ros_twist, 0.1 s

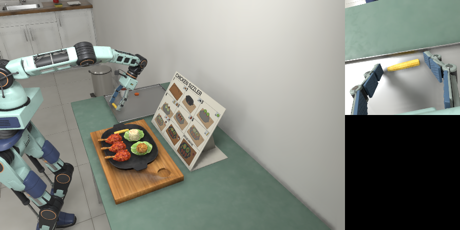R 463 229 27, -54 -27 -80, -46 89 0, 95. Base. Camera 697 -1159 807, 6 85 -53, 100 -7 -1

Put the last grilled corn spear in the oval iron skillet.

twist: {linear: {x: 0.000, y: 0.000, z: 0.000}, angular: {x: 0.00, y: 0.00, z: 0.00}}
gripper: {position: 0.095}
cmd_vel: {linear: {x: 0.000, y: 0.000}, angular: {z: 0.00}}
